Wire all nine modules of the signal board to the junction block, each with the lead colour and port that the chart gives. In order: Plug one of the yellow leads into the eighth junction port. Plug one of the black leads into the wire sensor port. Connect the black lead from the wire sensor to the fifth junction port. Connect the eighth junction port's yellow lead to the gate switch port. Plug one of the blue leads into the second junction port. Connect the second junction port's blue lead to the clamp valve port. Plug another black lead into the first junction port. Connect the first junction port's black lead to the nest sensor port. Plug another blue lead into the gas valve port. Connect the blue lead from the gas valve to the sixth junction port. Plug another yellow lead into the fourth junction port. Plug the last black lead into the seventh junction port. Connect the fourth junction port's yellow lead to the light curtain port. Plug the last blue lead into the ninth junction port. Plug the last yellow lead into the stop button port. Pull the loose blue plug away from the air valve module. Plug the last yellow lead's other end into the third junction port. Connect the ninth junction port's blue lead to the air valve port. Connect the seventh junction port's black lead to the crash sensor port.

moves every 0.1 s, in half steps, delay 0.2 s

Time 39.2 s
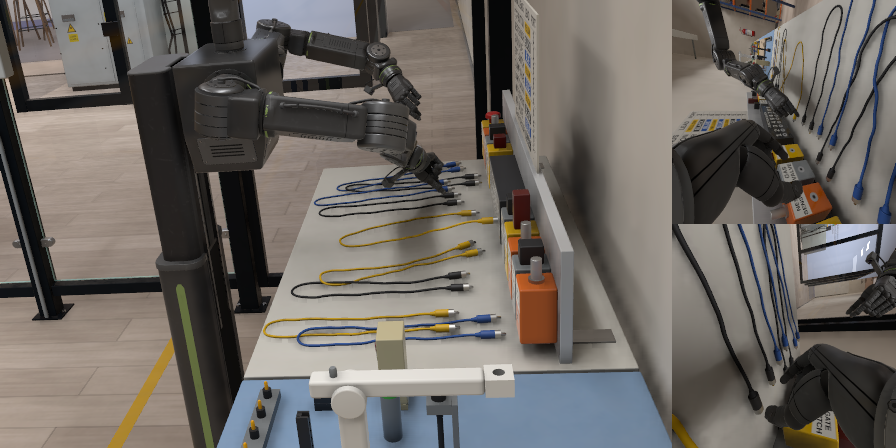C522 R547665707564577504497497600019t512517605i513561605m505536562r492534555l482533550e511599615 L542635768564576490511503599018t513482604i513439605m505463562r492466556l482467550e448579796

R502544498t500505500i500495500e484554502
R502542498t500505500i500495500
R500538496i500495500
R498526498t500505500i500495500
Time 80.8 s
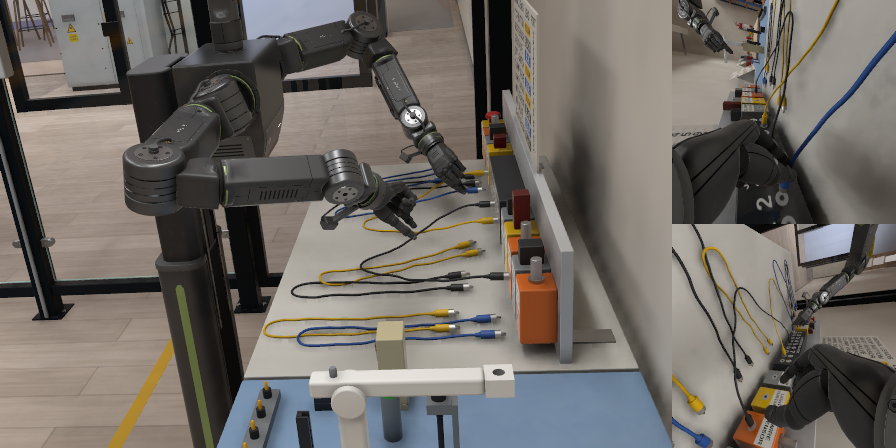C522 R519635575564576495511497599019t513517605i513562606m505537562r492534555l482532550e419589540 L558662691563577490512503599000t512467606i514452606m506463554r492465548l482465544e507578767

hold
hold
L506500503
L517500504
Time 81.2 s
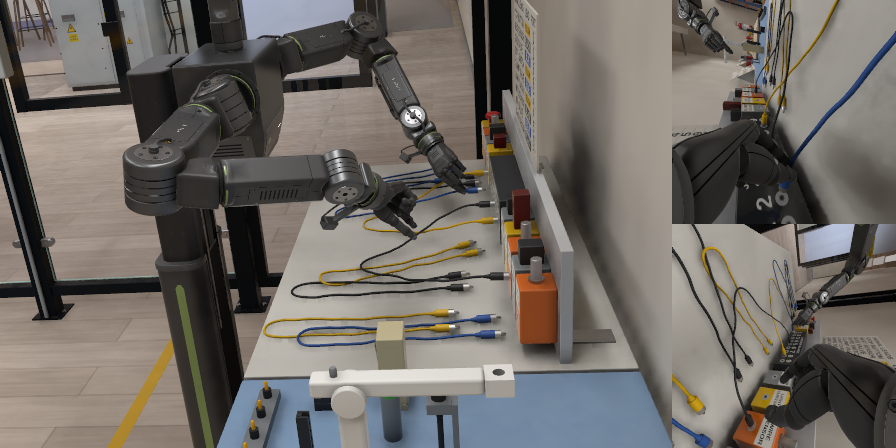C522 R519635575564576495511497599019t513517605i513562606m505537562r492534555l482532550e419589540 L558662691563577490512503599000t512467606i514452606m506463555r492465549l482465544e507578767

L523500504
L522500502
hold
hold
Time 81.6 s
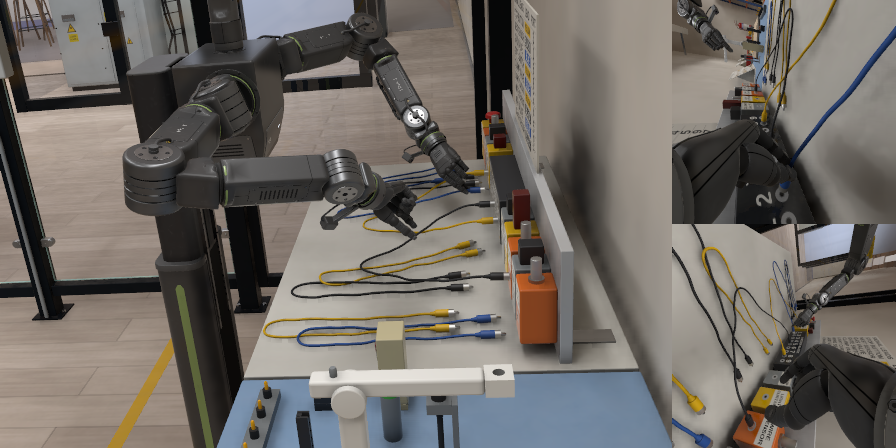C522 R519635575564576495511497599019t513517605i513562606m505537562r492534555l482532550e419589540 L560662692563577490512503599000t512467606i514452606m506463555r492465549l482465544e508580767

L502498502t501489496i501510497
Lt502488496i502512496
Lt502486495i502513495m500500499r499500499
Lt502484495i502514495m500499498r499499498l500500499
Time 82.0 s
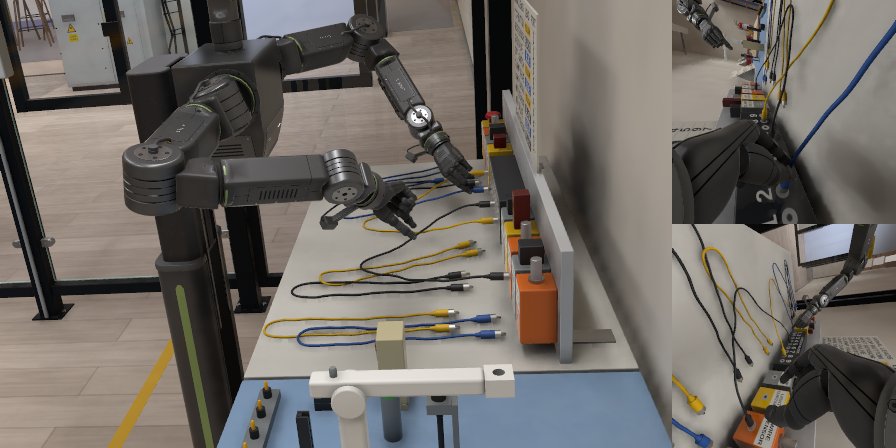C522 R519635575564576495511497599019t513517605i513562606m505537562r492534555l482532550e419589540 L562662692563577490512503599000t512467606i514452606m506463555r492465549l482465544e508580767

L502500498500494500500t502482494i502516494
L501498494500480500500t502482493
L503498492500466500500
L507496489500454498500i502517493e529470454
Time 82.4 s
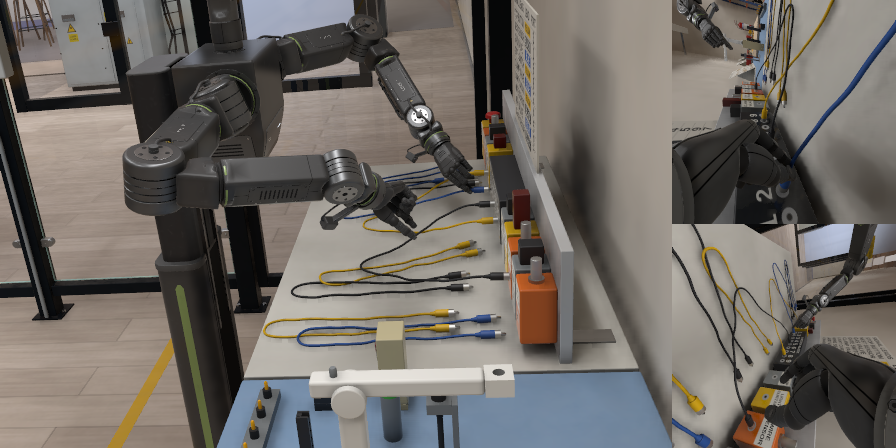C522 R519635575564576495511497599019t513517605i513562606m505537562r492534555l482532550e419589540 L562662692563577490511503599000t512467606i514453606m506462553r491464548l482465543e508580767

L509498491500450498500e522488465
L509498495502448500500e517506474
L512500499502454500500e514514480
L520500500e510516485
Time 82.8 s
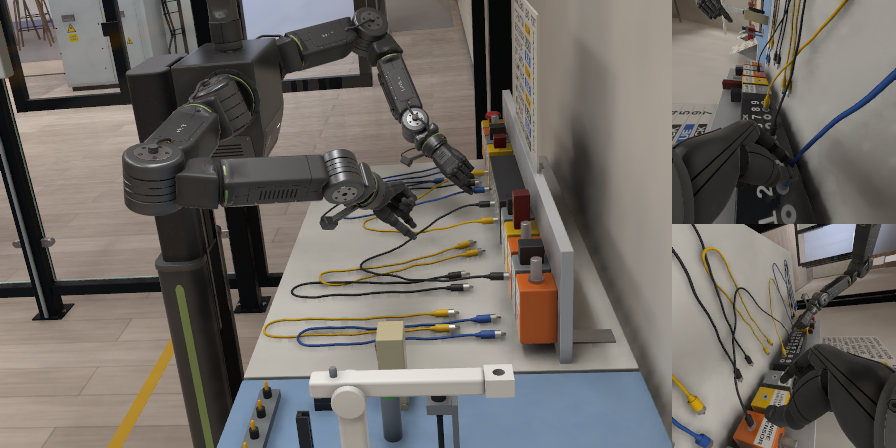C522 R519635575564576495511497599019t513517605i513562606m505537562r492534555l482532550e419589540 L563662690564577503490504599000t514467606i517454606m506462553r491464547l481465543e512576761

L524500499e505516493
L526500501e502514498
L525498503500502498500e497516506
L517500508500518498500e487518524
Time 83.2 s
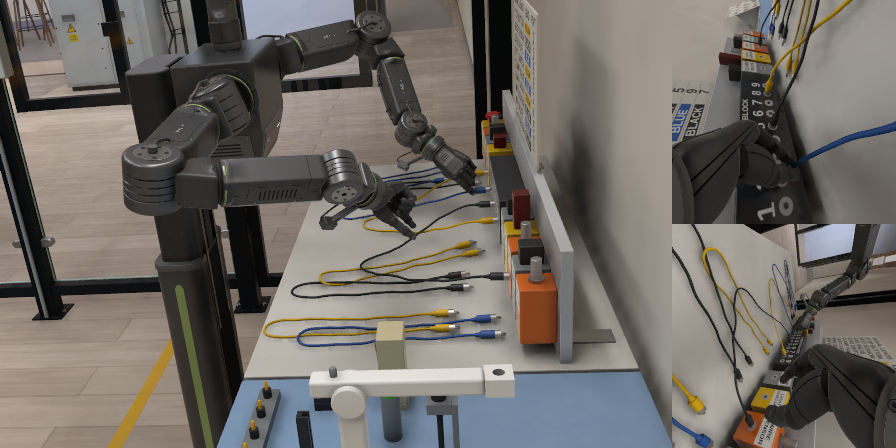C522 R519635575564576495511497599019t513517605i513562606m505537562r492534555l482532550e419589540 L564662689562577516472503596000t514468606i518455606m506462553r491464547l481465543e514578758

L507500509500532498500e478518537
L501500512500544498500e473520543
L497502512500548498500
L495500513500550498500
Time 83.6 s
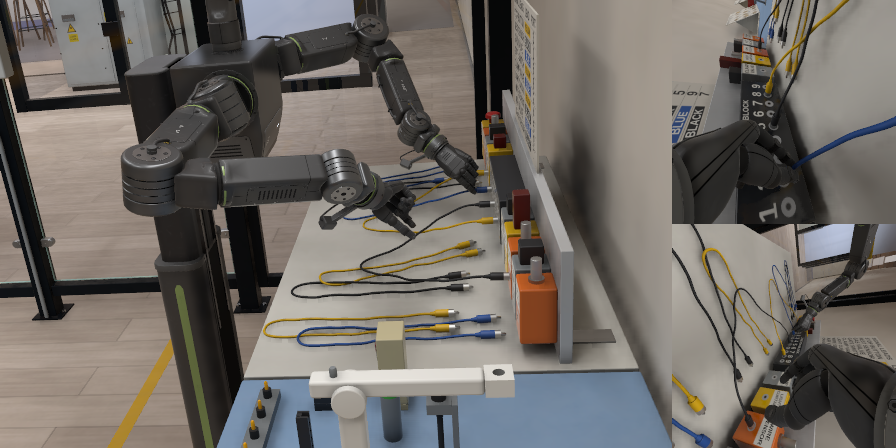C522 R519635575564576495511497599019t513517605i513562606m505537562r492534555l482532550e419589540 L565661689563577511479503598000t513469606i518456606m506462553r491464547l481465543e512580761

L495500511500544498500
L495500509500530500500
hold
hold
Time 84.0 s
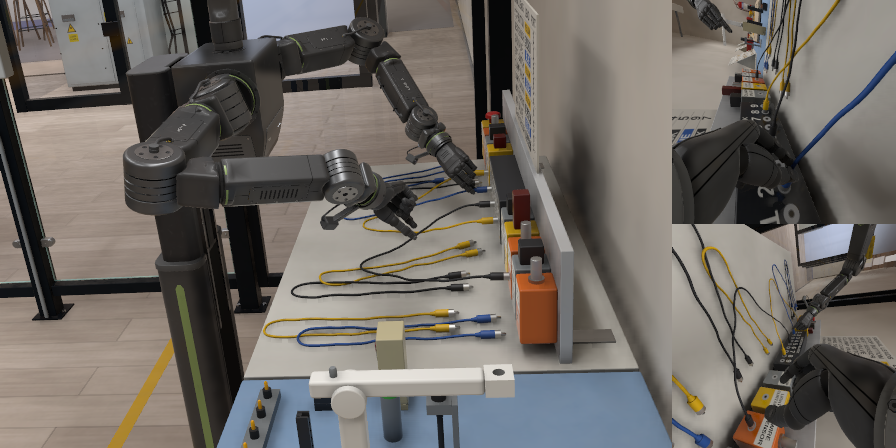C522 R519635575564576495511497599019t513517605i513562606m505537562r492534555l482532550e419589540 L564662690564577495505503600000t513469606i517455606m506462553r491464547l481465543e508582766

Lt501484495i499510496m500500499
Lt501488497i498507498
Lm500501501r500500501l501500501
Lm500501502
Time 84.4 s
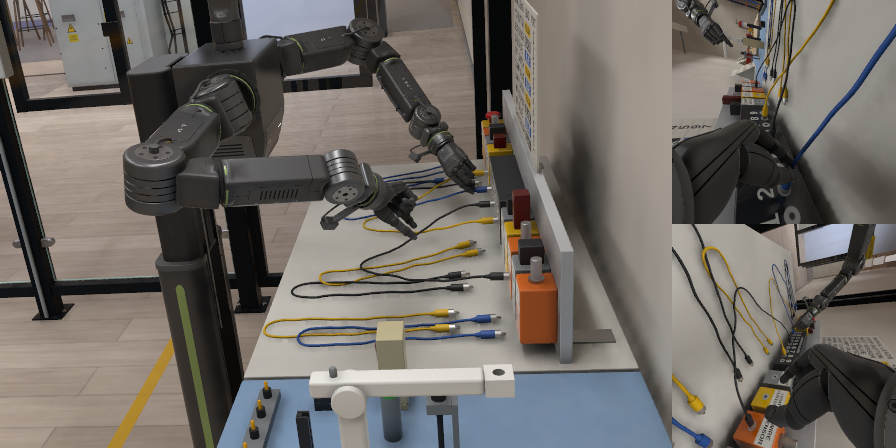C522 R519635575564576495511497599019t513517605i513562606m505537562r492534555l482532550e419589540 L564662691563577490511503599000t513468606i517455606m506462553r491464547l481465543e508582767

R498498498 Lt501488497
R496498484 L496498500t501494498i500503498m500500503r500501502l500500501
R494498464 L492498501t501506499i499491500m500500505r500501503l501502503
R491498437 L486494502t501511499i498485500m500500507r500501504l500501503
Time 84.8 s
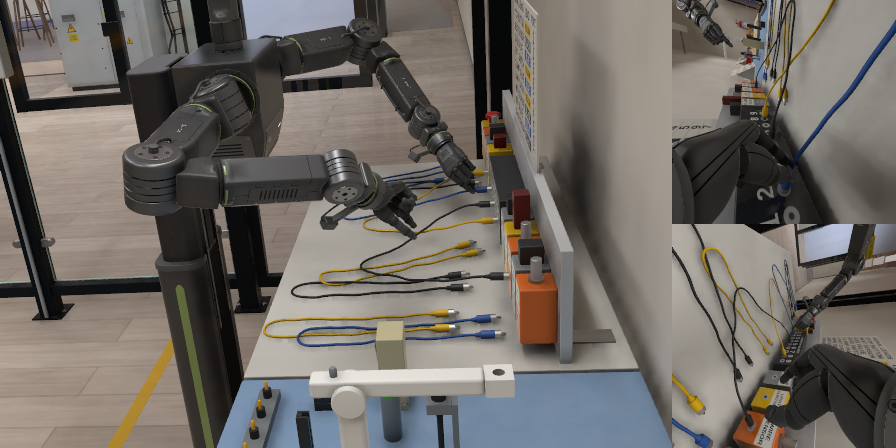C522 R519635575564576495511497599019t513517605i513562606m505537562r492534555l482532550e419589540 L564662691563577490511503599000t512468606i514453606m506463554r491464548l482465544e508582767

R487498417 L480488504t501516499i499487499m500500506l500501505
R487498417 L472472517t500512499m500501503
R488498431 L462460536m500500501r500500502l500501502
R493498456 L459462569t500502500
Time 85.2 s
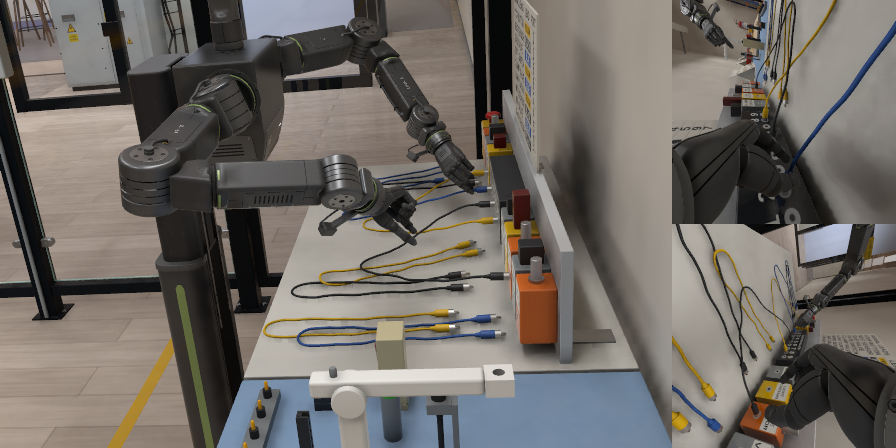C522 R518635567564576495511497599019t513517605i513562606m505537562r492534555l482532550e416590540 L562661691563577490511503599011t513476605i513441606m506463561r491465552l482467547e507582768

L461476603500498500500l501500501
L464490625500496500500r500500501
L465496635i500501500
L465500633498496500500
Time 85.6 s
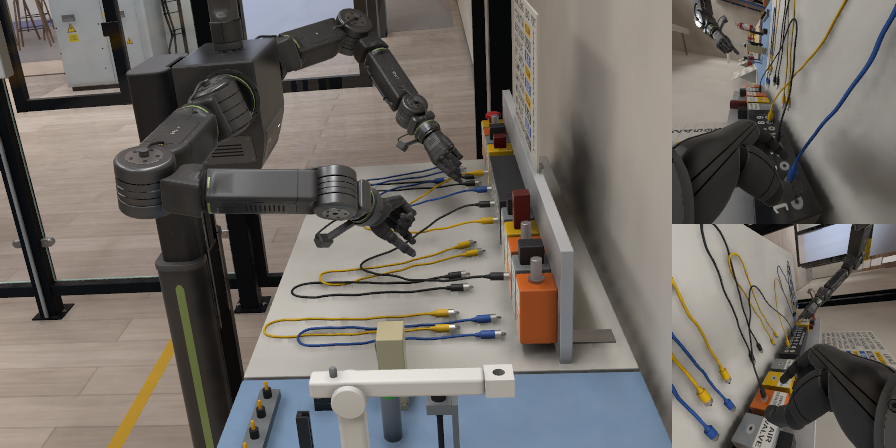C522 R517635558564576496511496599019t513517605i513562606m505537562r492534555l482532550e415590541 L556656700564577491511503599019t512483605i513438605m506463562r491465554l482467550e499576776

L466500629500496502500r500501501
L466502629500496502500e376546560
L465504633502496502500
L467518633502496502500
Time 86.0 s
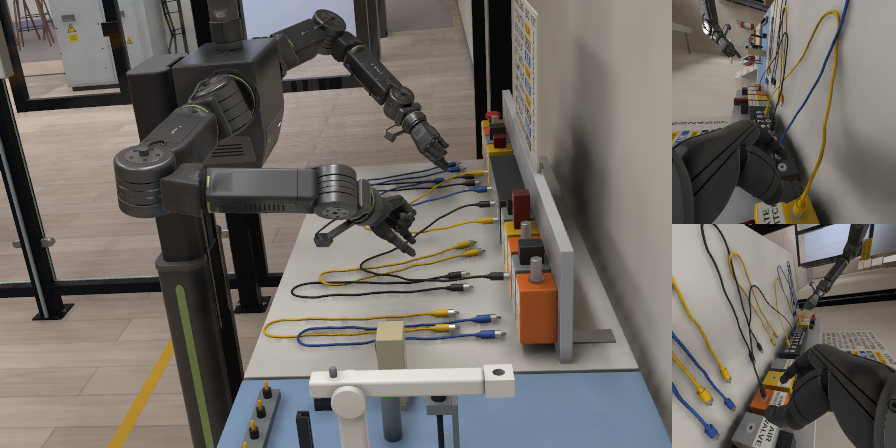C522 R517635558564576495511497599019t513517605i513562606m505537562r492534555l482532550e415590541 L551655721564576491509504599019t512483605i513439605m506463562r491465555l482467550e482578788

L470530624502496502500e418536519
L478544593
L490550557
L497544527e518498496
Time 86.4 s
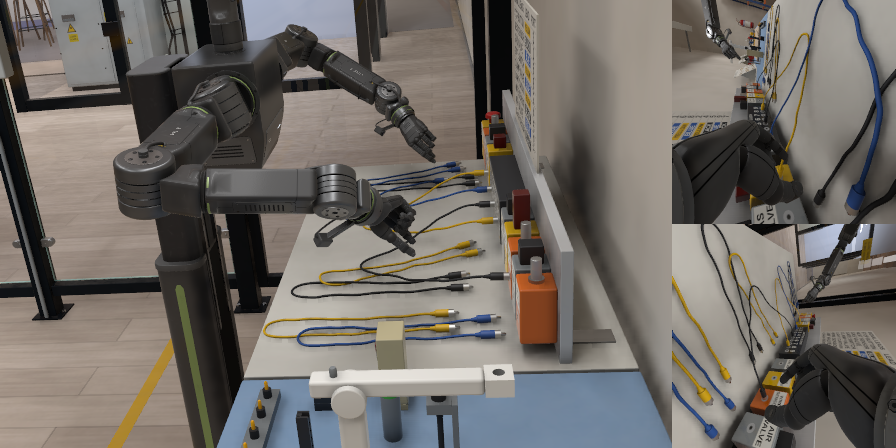C522 R517635558564576495511497599019t513517605i513562606m505537562r492534555l482532550e415591541 L546657742564576493508503600019t512483605i513439605m506463562r491466555l482467550e463586795

L499530510e518500496
L498516502e508504499
L498506502500498500500e504502500
Le502502500
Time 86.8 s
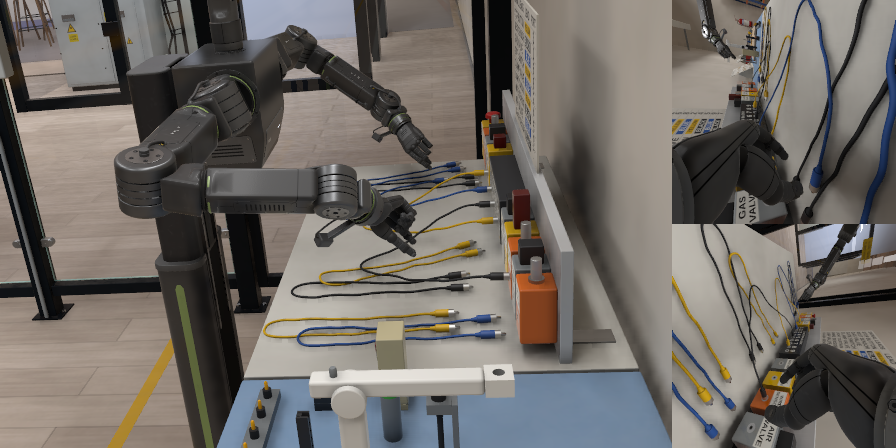C522 R517635558564576495511497599019t513517605i513562606m505537562r492534555l482532550e416590541 L545664749564577493507503600019t512483605i513439605m506463562r491466555l482467550e464586794

hold
hold
hold
hold
hold
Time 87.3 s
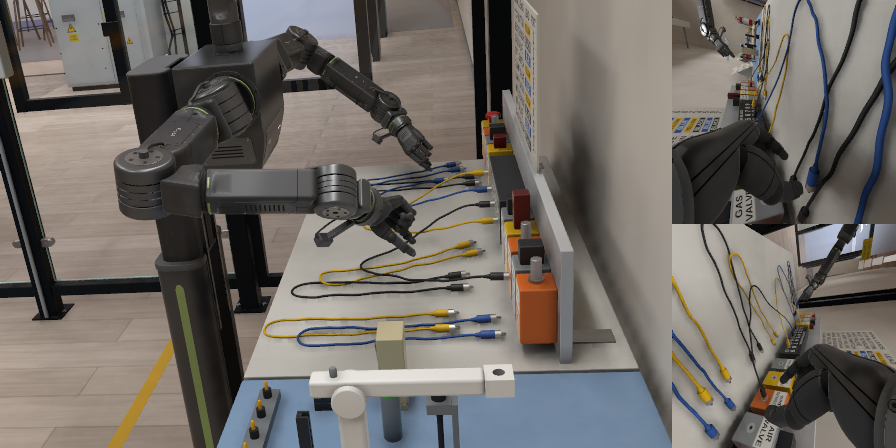C522 R517635558564576495511497599019t513517605i513562606m505537562r492534555l482532550e415591541 L545665749564577494506503600019t512483605i513439605m506463562r491466555l482467550e464587794

R498500498
hold
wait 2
L500512498500502500500t500497500i500501500
L502526498500504498500t500494500i500505500
